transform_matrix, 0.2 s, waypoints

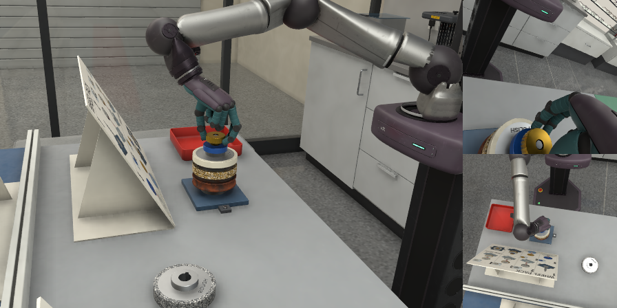R 571 -90 141, 0 0 -100, -76 65 0, 35, tips 15 21 124, 24 71 125, 6 71 125, -10 43 56, -22 42 51. Base. Camera 935 792 504, -38 -84 -39, -92 40 5
matrix: -0.649 -0.761 0.001 0.571 -0.761 0.649 0.004 -0.090 -0.004 0.002 -1.000 0.141; gripper: 0.035; thumb: 0.015 0.021 0.124; index: 0.024 0.071 0.125; middle: 0.006 0.071 0.125; ring: -0.010 0.043 0.056; little: -0.022 0.042 0.051
base: 0.000 0.000 0.000

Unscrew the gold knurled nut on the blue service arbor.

matrix: -0.655 -0.756 0.000 0.570 -0.756 0.655 0.004 -0.090 -0.003 0.003 -1.000 0.142; gripper: 0.020; thumb: 0.016 0.034 0.121; index: 0.022 0.064 0.123; middle: 0.006 0.065 0.123
